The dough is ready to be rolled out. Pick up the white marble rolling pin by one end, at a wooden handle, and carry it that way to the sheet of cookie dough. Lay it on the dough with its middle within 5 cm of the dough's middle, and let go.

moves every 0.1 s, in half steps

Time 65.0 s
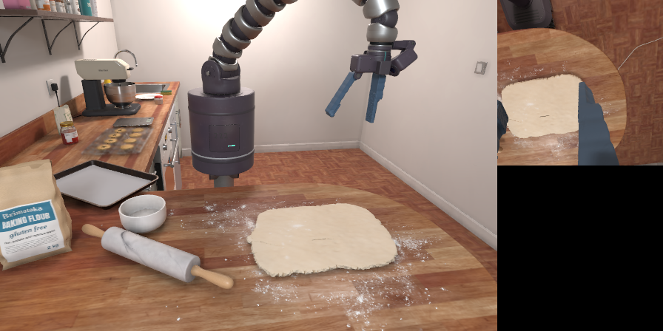C524 R593567484500600500599500514116e551466520

R496496501
R491498499
R480498497500498500500
R460496492500494500500
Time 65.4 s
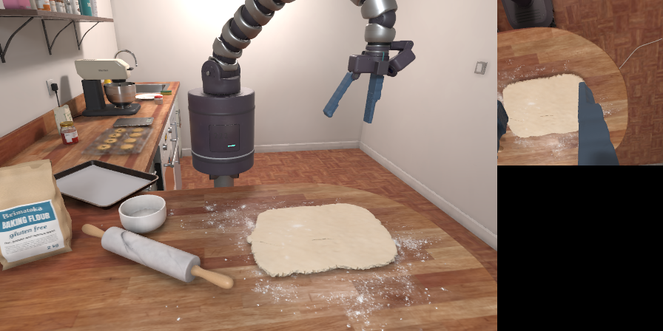C524 R590567484499600500599501515116e550465519

R441496487498492501500
R419496480498490501500
R402498476499488503500
R397498474499486503500
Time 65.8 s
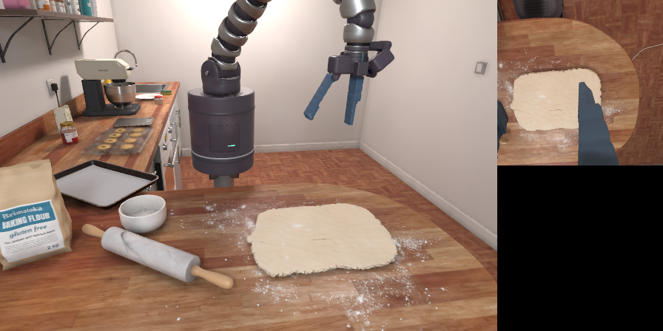C524 R572568479499600499597501523116e538460517

R395500475499486503500
R397500474499488503500
R393504474500488504500
R395502473500488504500
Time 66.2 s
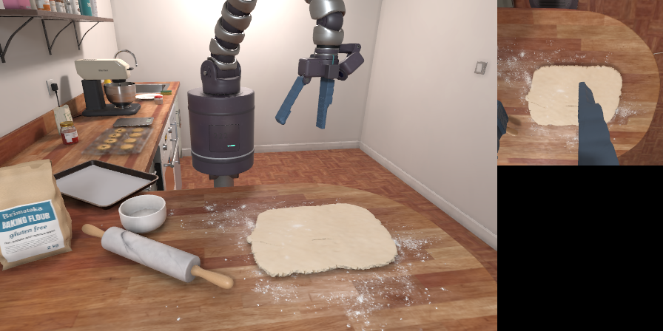C524 R550569473498600498594502533116e522457512

R395504473499488503460
R396506472499488503460
R395508475500488504460
R393508474500488504460
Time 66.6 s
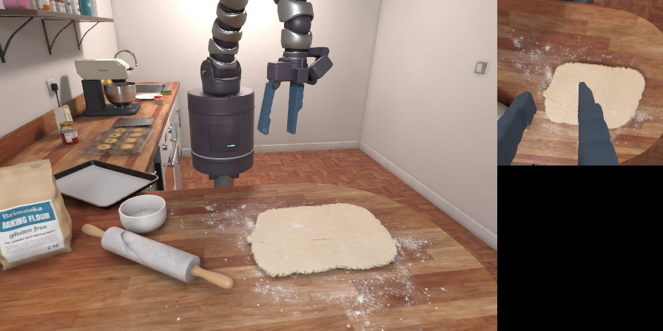C524 R528571466498600498591503542065e506456508

R395508473497488503465
R395508473497488503500
R396510472497488503500
R397514474499488503500
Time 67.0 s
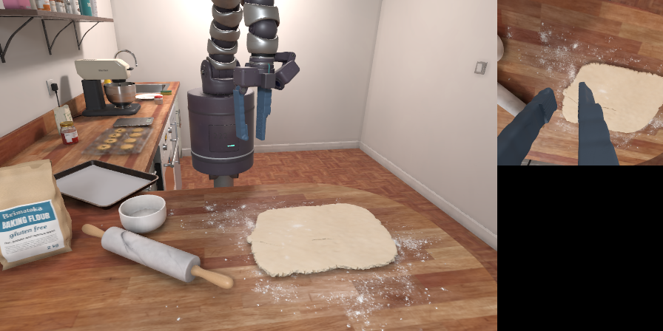C524 R505574460497600496586504550040e489457504

R395516475499488503500
R398516476499488503500
R400516475498488505500
R398518476498488505500
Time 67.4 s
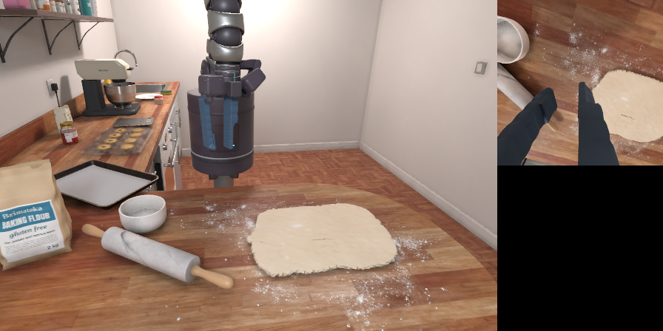C524 R483578453497600495581506558040e472461501

R400520475497488503500
R400522475497488503500
R402524474498486505500
R401526473498486505500
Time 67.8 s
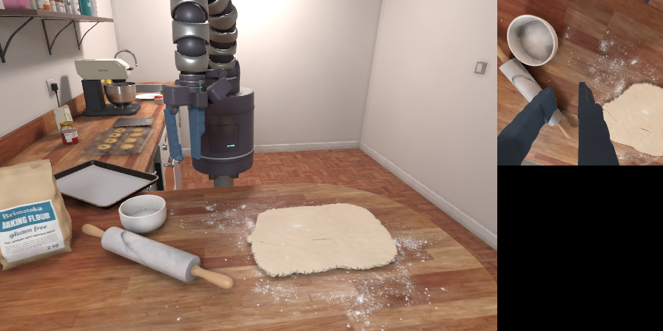C524 R461584448496600494575507566040e458467498

R402528474497488503500
R404532476497488503500
R404532474496486506500
R408536474498484505500
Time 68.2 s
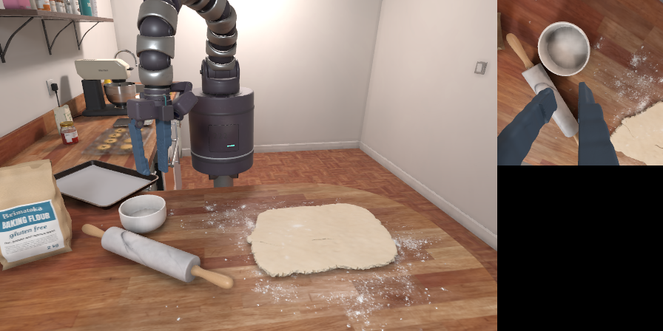C524 R440592442496600493567508574040e446476495

R408540474498484505500
R411544475496484506500
R411550475496484506500
R418554477495484504500
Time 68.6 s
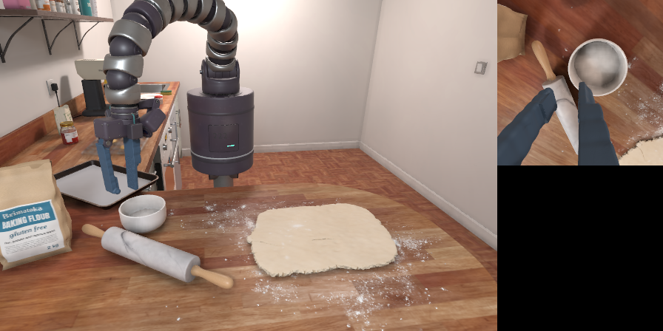C524 R420602436496600492557509581040e439488490

R419560476496482506500
R431562482496482506500
R443558482496484506500
R463546489495488504500
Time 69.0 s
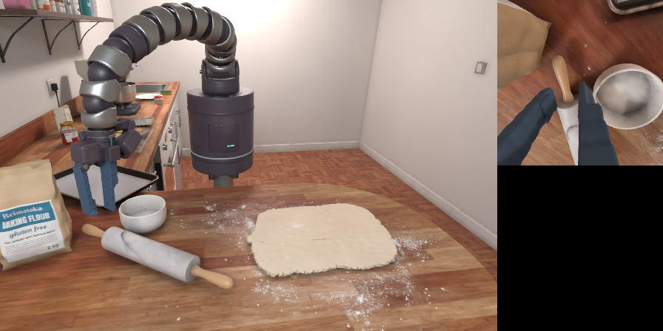C524 R406616432495599490546511588040e433502483

R480530493497492503500
R493512494496496501500
hold
hold
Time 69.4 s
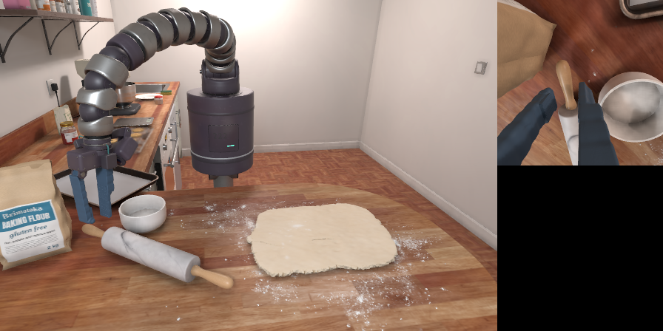C524 R404619431495599489544512589040e432506482

hold
hold
hold
R501492502
hold
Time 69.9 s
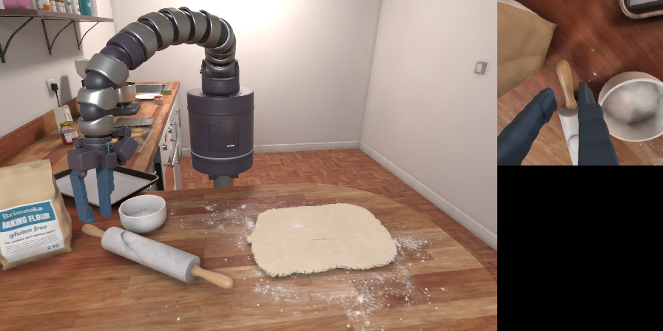C524 R404619431495599488544512589040e432506482

R503494503
hold
hold
R497504499
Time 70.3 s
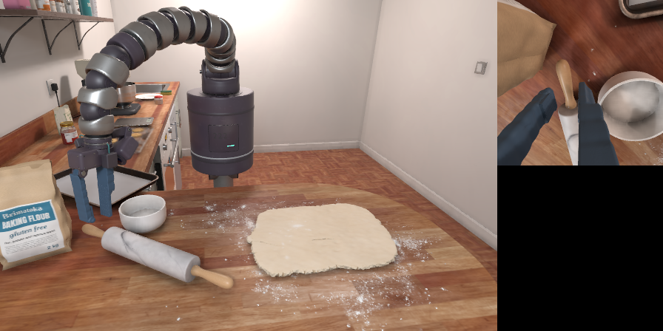C524 R404619431495599488544513589040e432505482

R492516497
R487534494
R486546493e502558484
R491548493e503558481
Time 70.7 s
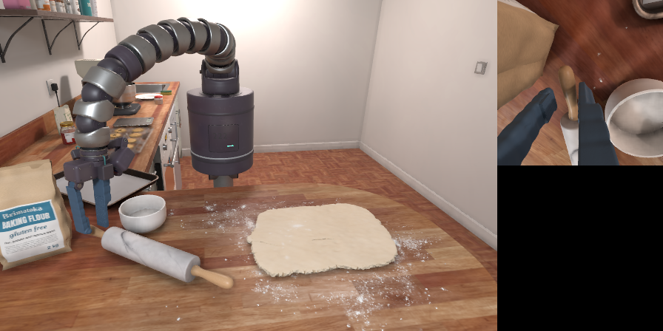C524 R401627429495599489544512589040e431514479

R494542491
R497530493
R500520494
R500508500
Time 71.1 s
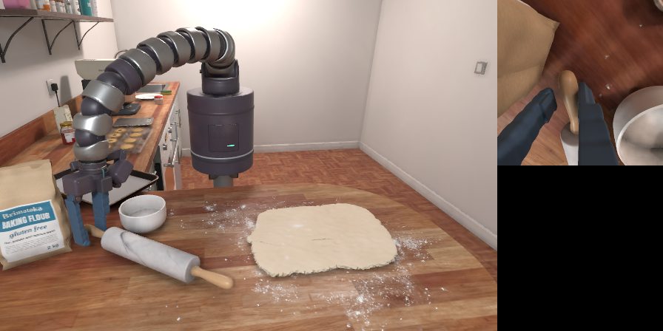C524 R400634427495599489544512589040e431522477

hold
hold
hold
hold
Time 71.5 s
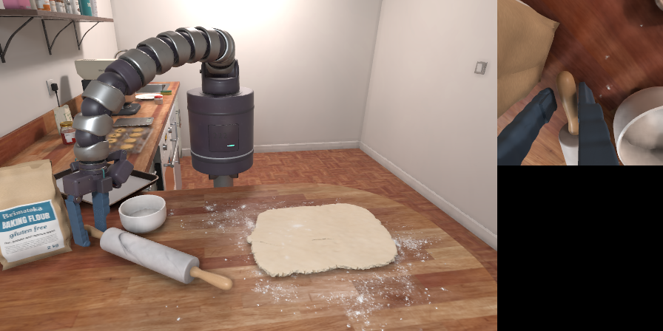C524 R400634427495599488544512589040e431522477

hold
hold
R501498504
hold
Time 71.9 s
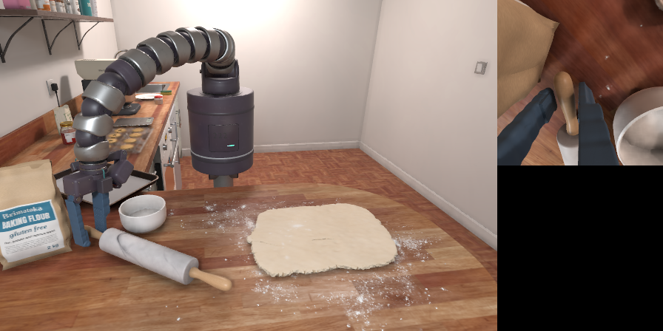C524 R400634427495599488544512589040e431522477

hold
hold
hold
hold
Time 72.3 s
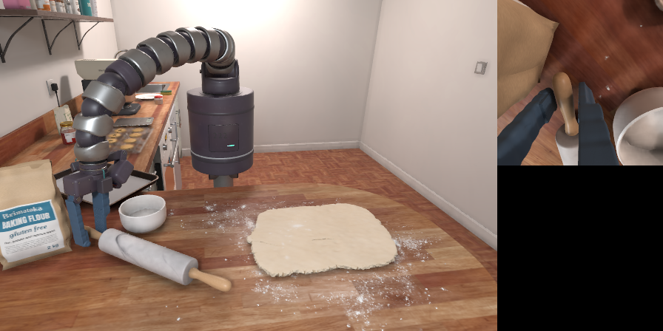C524 R400634427495599488544512589040e431522477

hold
hold
hold
hold
